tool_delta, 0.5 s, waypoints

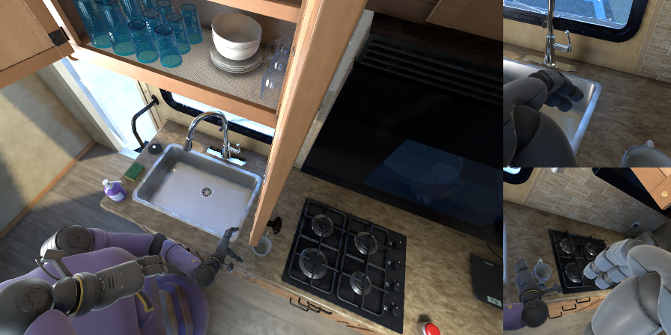R -205 565 47, 0 100 0, 92 0 39, 83, tips 17 -11 104, 26 92 107, 7 92 107. L 19 979 204, 72 67 17, 22 1 -98, 83, tips 17 23 97, 26 -104 100, 7 -104 100. Camera 1165, 6 86 51, 100 -7 0

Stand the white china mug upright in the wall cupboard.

R500500500500500500500 L488516646500501498500t500500500
